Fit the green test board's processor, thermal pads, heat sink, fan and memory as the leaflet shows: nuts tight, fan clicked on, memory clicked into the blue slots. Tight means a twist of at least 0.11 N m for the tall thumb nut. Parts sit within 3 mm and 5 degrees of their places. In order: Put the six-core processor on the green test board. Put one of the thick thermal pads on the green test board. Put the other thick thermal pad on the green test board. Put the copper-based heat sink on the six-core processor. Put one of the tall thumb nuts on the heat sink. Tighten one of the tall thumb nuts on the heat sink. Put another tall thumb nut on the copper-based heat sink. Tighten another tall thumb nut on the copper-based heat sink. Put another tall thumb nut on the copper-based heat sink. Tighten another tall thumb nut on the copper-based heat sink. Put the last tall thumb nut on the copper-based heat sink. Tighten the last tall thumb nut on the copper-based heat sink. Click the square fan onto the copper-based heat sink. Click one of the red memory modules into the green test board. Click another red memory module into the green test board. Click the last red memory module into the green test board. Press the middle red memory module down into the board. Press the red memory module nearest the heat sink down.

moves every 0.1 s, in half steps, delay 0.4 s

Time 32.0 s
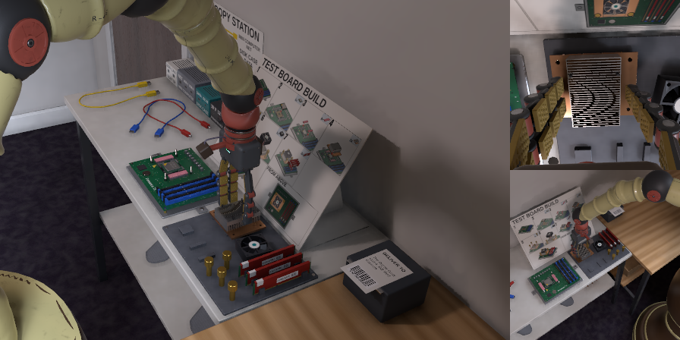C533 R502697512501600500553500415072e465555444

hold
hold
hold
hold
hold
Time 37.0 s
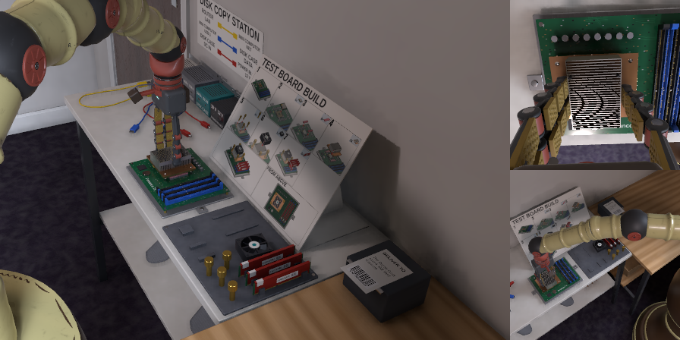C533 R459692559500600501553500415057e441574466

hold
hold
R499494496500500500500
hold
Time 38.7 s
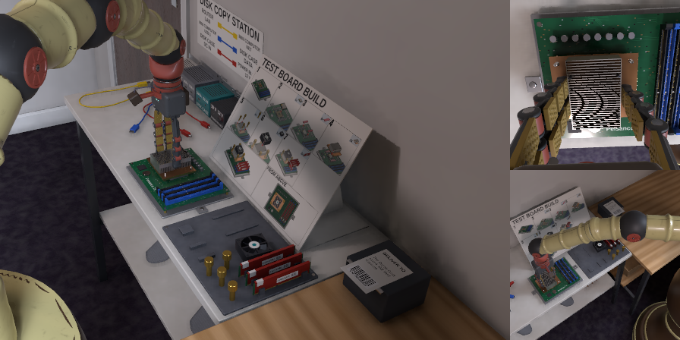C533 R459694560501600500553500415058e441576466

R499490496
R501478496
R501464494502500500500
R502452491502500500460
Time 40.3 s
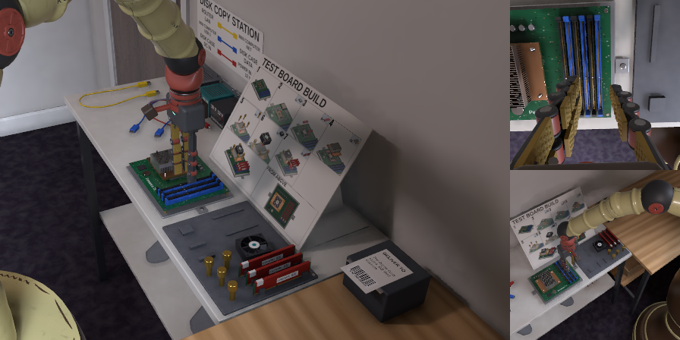C533 R473686528500600502553501415030e448550450

R551496389
R549498389
R548496393
R544498401
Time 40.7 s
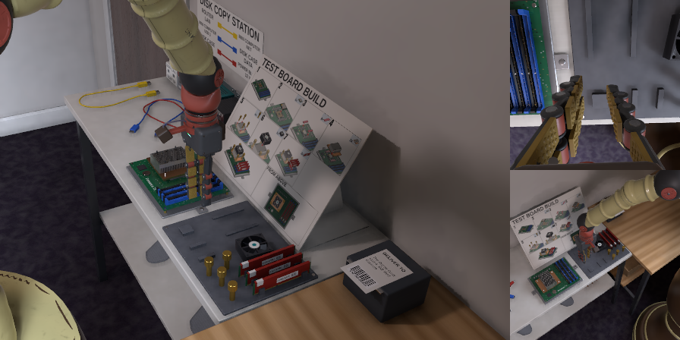C533 R484686506500600502553501415027e454541440

R536498419
R526504440
R516508465
R506518484
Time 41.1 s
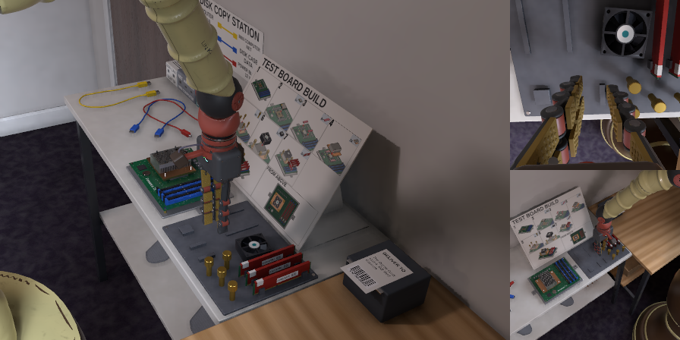C533 R494686484500600501553501415027e459534429

R501514496
hold
hold
hold
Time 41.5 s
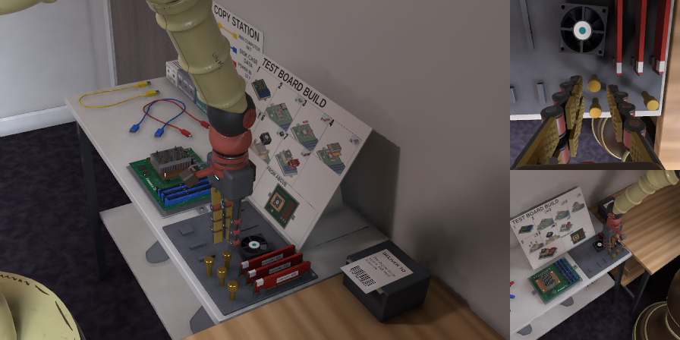C533 R498688474500600501553501415027e463532423

hold
hold
hold
R500498500
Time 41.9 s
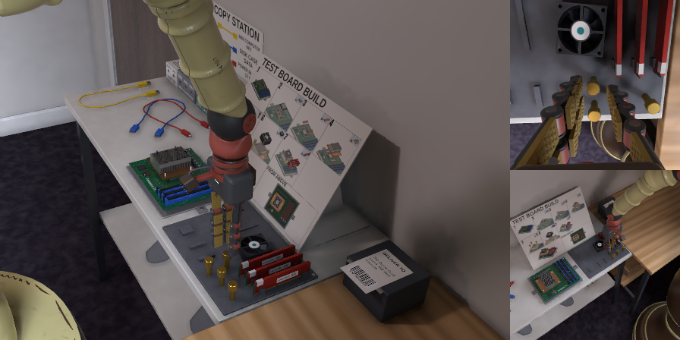C533 R498689474500600501553500415027e464534424

R500498500
R500498500
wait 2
R497498497
R497508497
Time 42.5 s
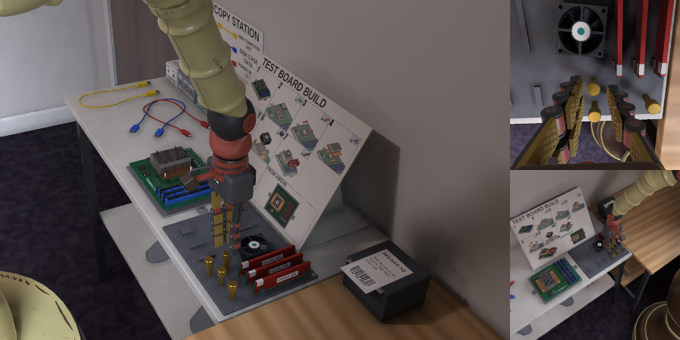C533 R499690474501600501553500415027e464534424

R496518499
R498522499
R498518499
R500510498
hold
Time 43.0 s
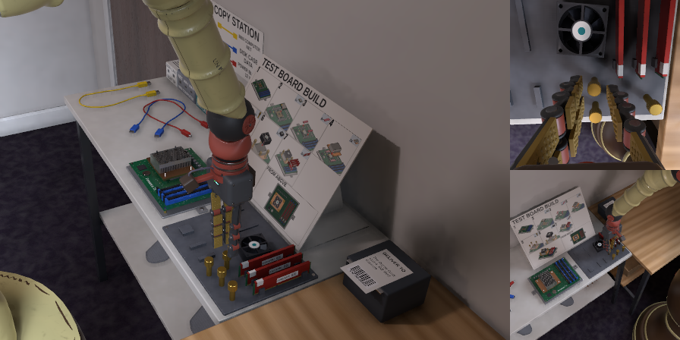C533 R498691474501600501553500415027e464535424

hold
R499496496500500500472
hold
R500496498
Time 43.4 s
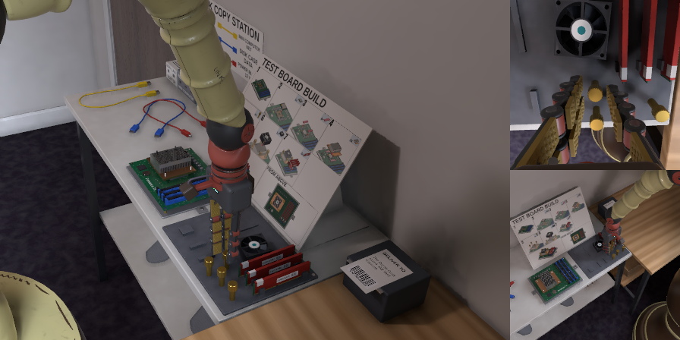C533 R498695475500600500553500415027e465537426

hold
hold
hold
hold
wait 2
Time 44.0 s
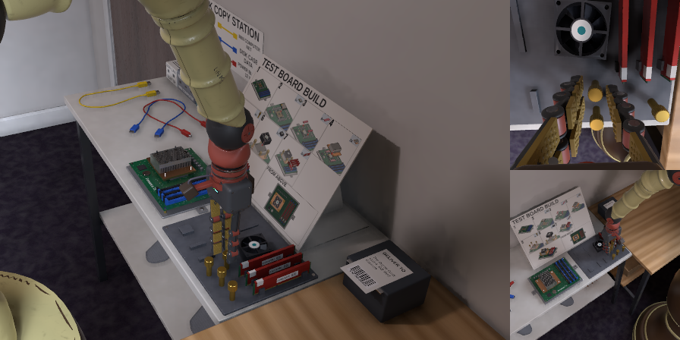C533 R498695475500600500553500415024e465537426

hold
hold
hold
R500482498
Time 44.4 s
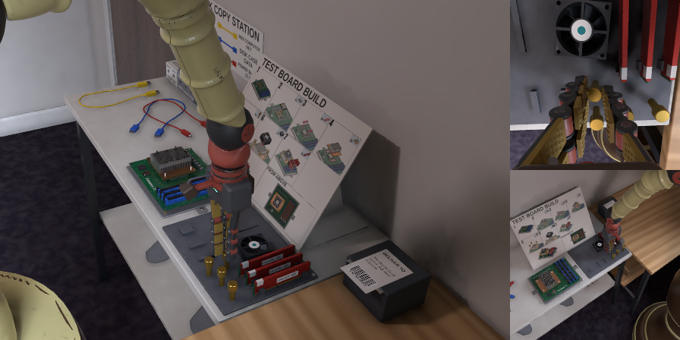C533 R498695475500600500553500415016e465538426

R498468499
R496462507500492500500
R492468516500480500500
R486478534500462500500
R479482550500444500500
R472484571500422500500
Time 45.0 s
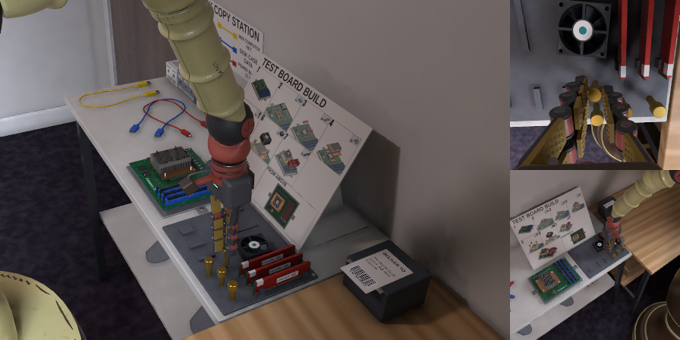C533 R498691475501600501553500415016e464536425

R468484586500404502500
R462484598500392502500
R459484603502386501500
R456482608502382501500
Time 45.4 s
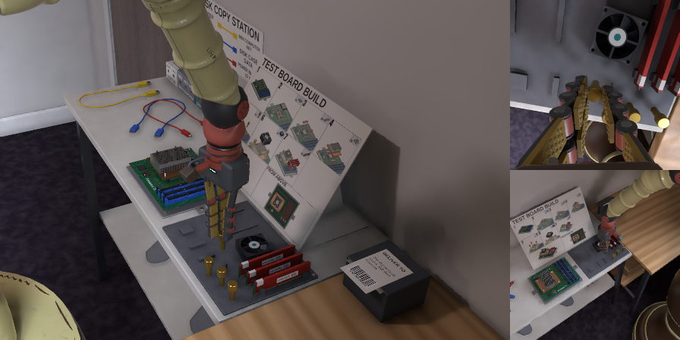C533 R495687483501600500576500435016e461534427

R456482608502382501500
R456482608502380501500
R458482607502380501500
R458482607502380500500
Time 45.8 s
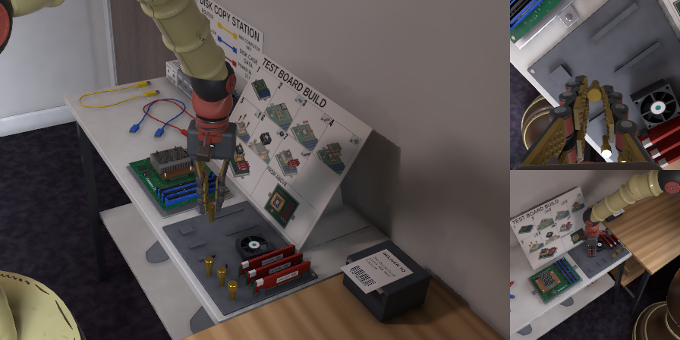C533 R487685503500600500600500504016e457538436

R458484607502382500500
R458482607504382501500
R458482607504382501500
R458482607502380501500
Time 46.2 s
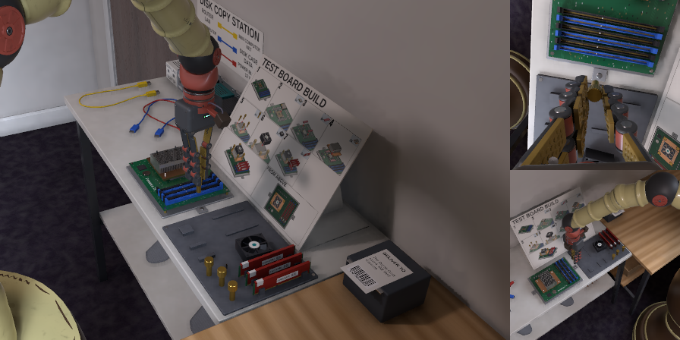C533 R478682525499600499564501577016e452546446

R458484605502382501500
R462488596502392501500
R465490585504404501500
R472502569504422501500
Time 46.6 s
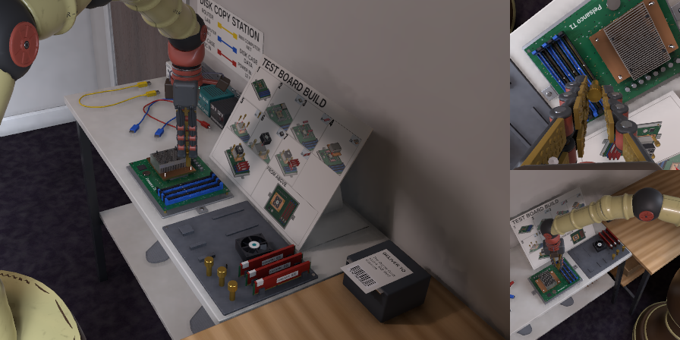C533 R470679547500600499488501599016e447556457

R480518552504440501500
R487532532502458500500
R493532514502478500500
R496522499
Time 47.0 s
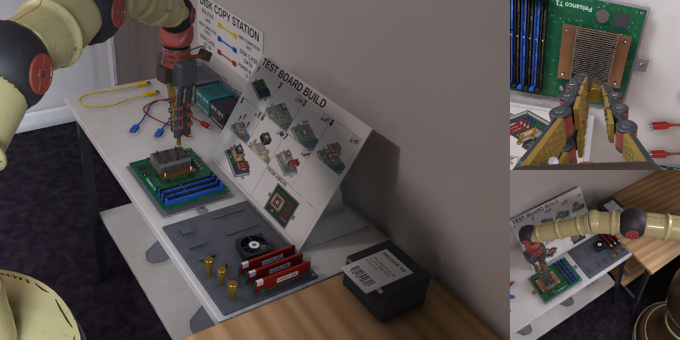C533 R462678567500600499425501566016e443574467

R498510490
hold
hold
hold
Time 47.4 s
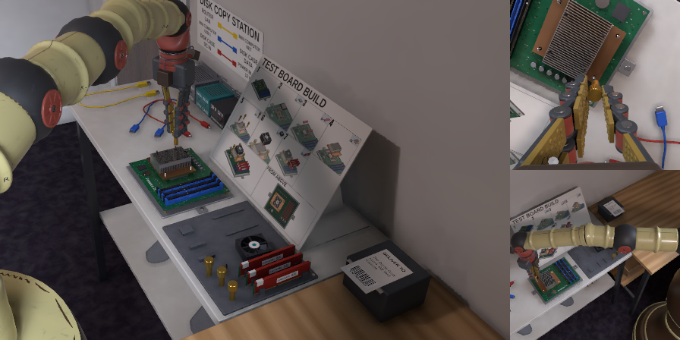C533 R460684574500600499411501545016e441593472

R500498490
R501498487e502534501
R502500483e502530500
R501500485
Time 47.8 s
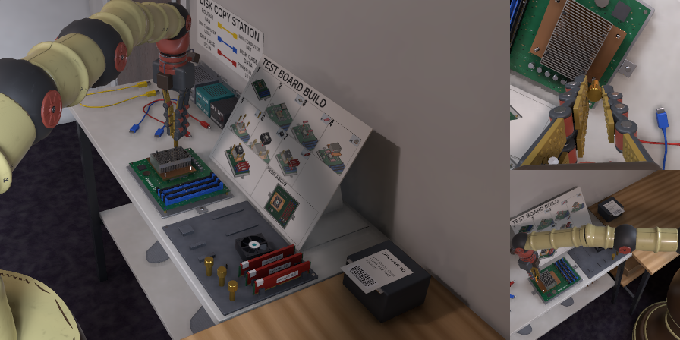C533 R460685574500600500411500546016e441594472

R500500490
R498504492
R498508490
R500494490
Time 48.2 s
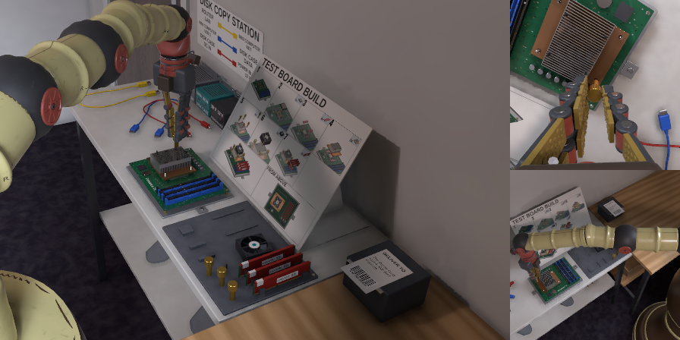C533 R461686573500600500411500546016e441595471

hold
hold
hold
hold
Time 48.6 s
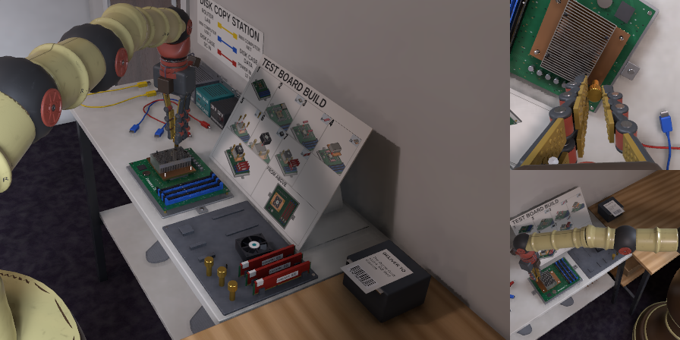C533 R460688573500600500411500546016e441596471

hold
hold
R496500493
R496500493
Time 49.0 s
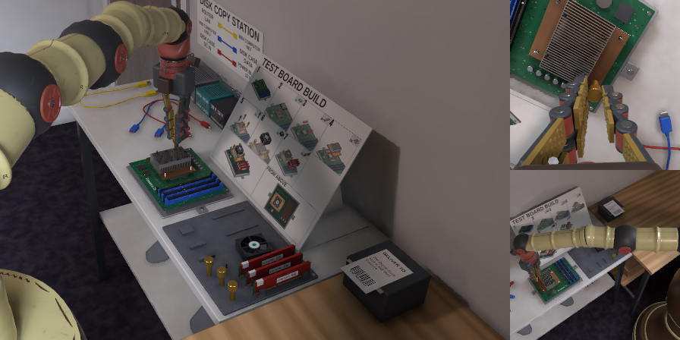C533 R460687573500600500411500546016e441595471

R496502493
hold
R498502490
hold
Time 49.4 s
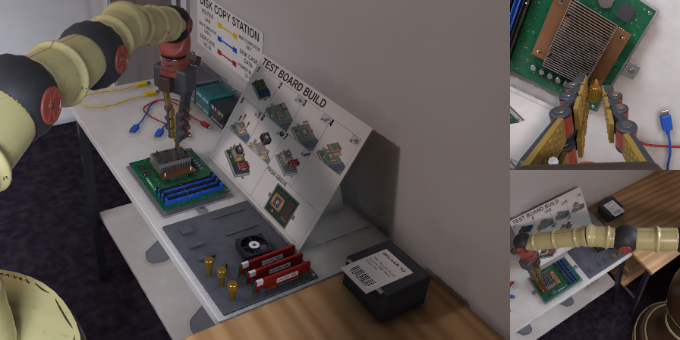C533 R461687573500600500411501546016e441595471

hold
hold
R496502491
hold
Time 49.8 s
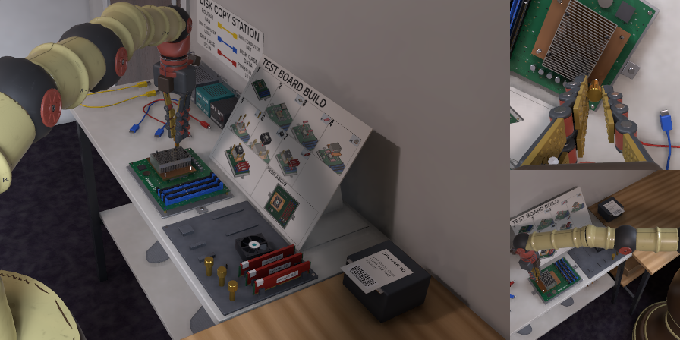C533 R461687573501600500411501546016e441596471

R496502493
R498502492
R500502492
R500502490
R501502487
R501502485
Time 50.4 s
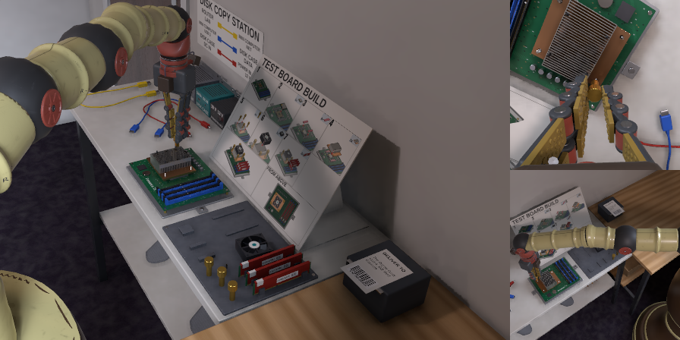C533 R461687573501600500411501546016e441596471

hold
R498502484
hold
R498502482
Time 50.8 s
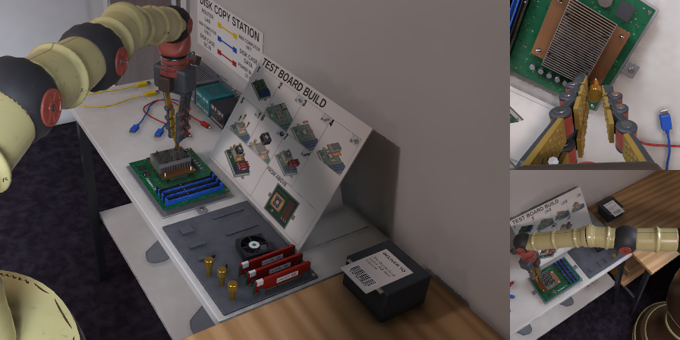C533 R461687573500600500411500546016e441596471

R496502484
R493502489
R492502494
R493504498
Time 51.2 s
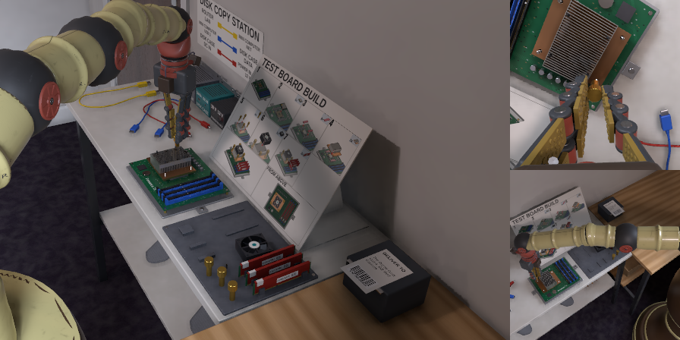C533 R461687573500600501411500546016e441593471

R495502497
R497502497
R499502496
R500494492
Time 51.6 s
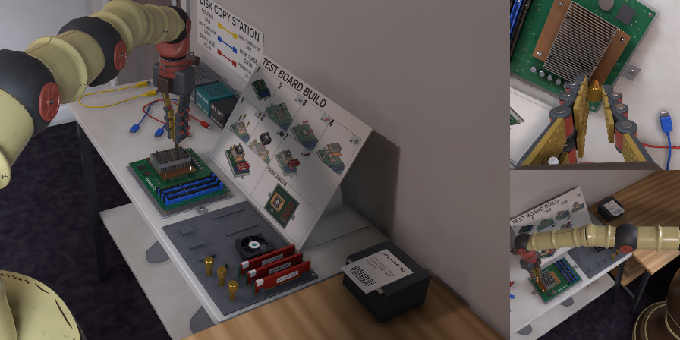C533 R461687573501600500411501546016e441593471

R497492488
R498494490501500498500
R498496490
R498500490500500498500
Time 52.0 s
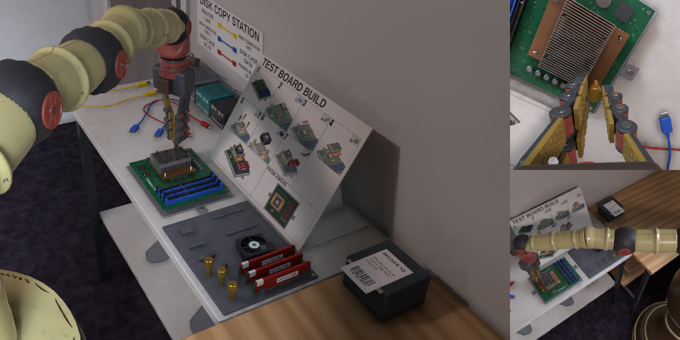C533 R460688574500600499411501546016e441597471

R500504490500500498500
R500506490499500496500
hold
hold
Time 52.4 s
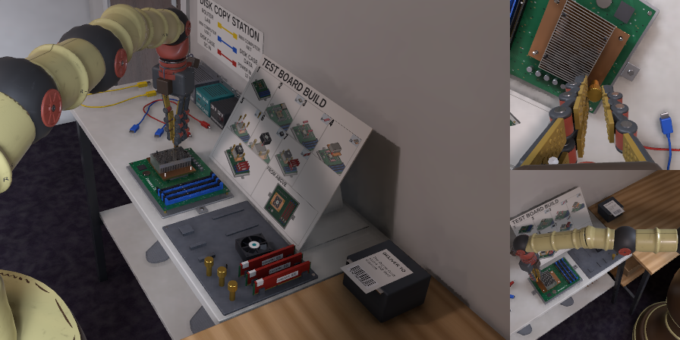C533 R460688573501600500411501546016e441597471

R499506488
R499504488
R499504488498500499500
hold
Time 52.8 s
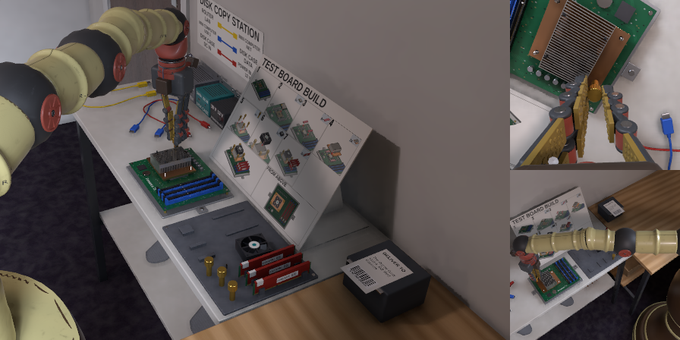C533 R460688573502600499411502546016e440599472

R498494492502500500500
hold
hold
hold
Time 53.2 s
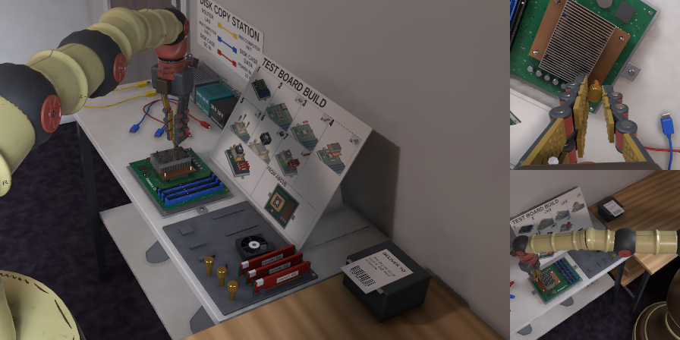C533 R460688573502600498411503546016e440599472

hold
R500494492500550500500
R500494492500600500500e503540505
R500494492502628500500
R502494491501630498500
